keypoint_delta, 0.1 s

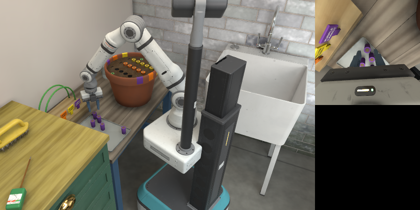R -350 968 1229, -1 100 0, 91 0 40, 38. Base. Camera 1046, 1 61 79, 100 -1 0

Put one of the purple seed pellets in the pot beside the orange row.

R500505500 B500500500
